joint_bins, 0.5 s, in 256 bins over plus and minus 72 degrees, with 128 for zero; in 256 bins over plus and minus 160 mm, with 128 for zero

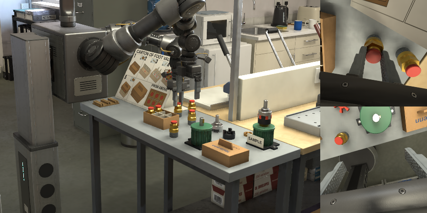R joints -39 140 38 129 -56 20 168, 420 -320 231, 0 0 -100, 0 -100 0, 110. L joints 94 -9 -118 49 -71 21 68, 621 25 71, 0 0 -100, 99 13 0, 27. Torso joints 776. Base. Camera -751 -1868 754, 53 80 -29, 83 -55 1

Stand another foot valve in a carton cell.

128 128 128 128 128 128 128 255 131 129 130 131 125 128 129 0 128 128 128 128
